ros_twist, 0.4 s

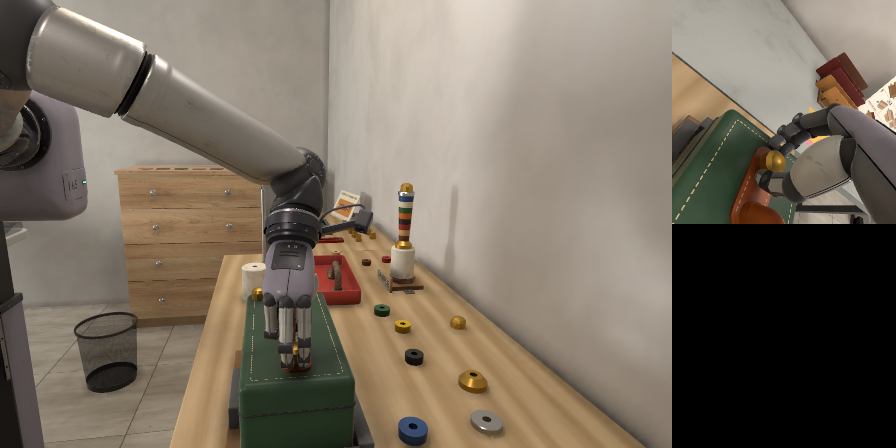R 482 -380 941, 0 1 -100, -20 -98 0, 25, tips 14 20 104, 20 57 105, 5 58 106, -9 35 51. Base. Camera 451 -782 1168, 17 96 -21, 99 -17 2

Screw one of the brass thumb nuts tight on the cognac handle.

twist: {linear: {x: 0.001, y: 0.001, z: 0.001}, angular: {x: 0.01, y: -0.02, z: 2.02}}
gripper: {position: 0.024}
thumb: {thumb_x: 0.000, thumb_y: 0.000, thumb_z: 0.000}
index: {index_x: 0.000, index_y: 0.000, index_z: 0.000}
middle: {middle_x: 0.000, middle_y: 0.000, middle_z: 0.000}
ring: {ring_x: 0.000, ring_y: 0.000, ring_z: 0.000}
cmd_vel: {linear: {x: 0.000, y: 0.000}, angular: {z: 0.000}}
